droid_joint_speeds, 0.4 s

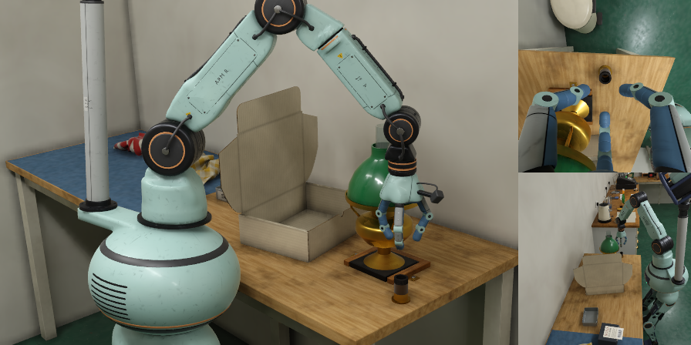R joints 58 32 106 8 39 153, 245 -418 933, 0 0 -100, -79 61 0, 50, tips 0 -33 146, 29 16 146, -28 17 146. Torso joints 298. Base. Camera -1085 -1191 1592, 71 63 -31, 65 -76 -5

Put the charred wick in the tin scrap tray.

[-0.02, 0.16, 0.01, 0.04, -0.18, -0.03, 0.65, 0.000, 0.000, 0.000, 0.000, 0.000, 0.000, 0.000, 0.000, 0.000, 0.000, 0.000, 0.000, 0.000]
